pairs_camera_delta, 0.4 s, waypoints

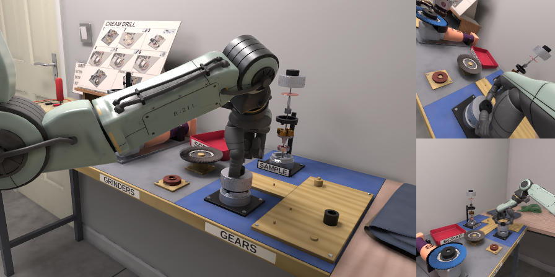R 62 71 671, -5 95 30, 24 -28 93, 14, tips 23 33 129, 23 78 131, 8 54 75, -14 52 67. Base. Camera 324, 5 -95 -30

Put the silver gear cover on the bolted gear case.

position x=+0 y=+8 z=+3 grip=-14 thumb thumb_x=+1 thumb_y=+10 thumb_z=-4 index index_x=+2 index_y=-11 index_z=-4 middle middle_x=+0 middle_y=+0 middle_z=+0 ring ring_x=+0 ring_y=+0 ring_z=+0
